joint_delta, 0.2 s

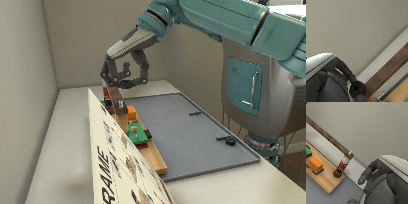R joints 132 65 -92 126 90 -73 60, 470 -201 265, -3 19 -98, 99 15 0, 20, tips 17 22 107, 17 72 107, 6 44 74. L joints 105 40 -72 91 65 -84 46, 633 210 224, -1 1 -100, -100 4 1, 13, tips 17 -27 107, 17 -65 108, 7 -45 63. Torso joints 211. Base. Camera 708 698 384, -26 -89 -37, -96 28 -1

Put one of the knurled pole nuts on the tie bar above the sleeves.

Rt500499500i500500500m500500499 L489507499464485520477487t500495498i501508496m500500500 B500500500
